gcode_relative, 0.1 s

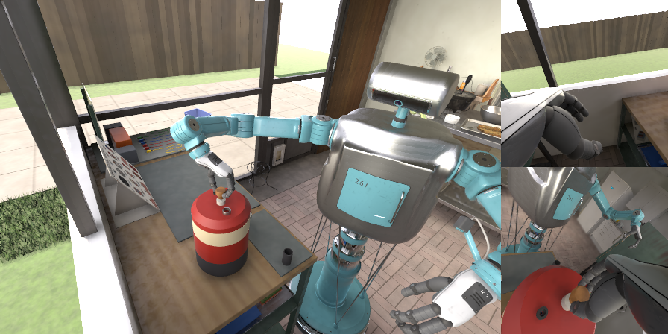R 449 -425 331, 0 0 -100, -8 100 0, 25, tips 15 26 124, 21 66 125, 4 65 125. L 563 102 358, -9 -54 -84, -98 18 0, 50, tips 15 -14 124, 21 -79 125, 4 -79 126. Base. Camera 949 -44 832, -73 -41 -55, -51 86 5

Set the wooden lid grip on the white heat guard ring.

T1 G91 G1 X-0.1 Y-0.1 Z-1.1 A0.0 B0.0 C0.0 S10.2
T2 G91 G1 X0.0 Y0.0 Z0.0 A0.0 B0.0 C0.0 S50.1
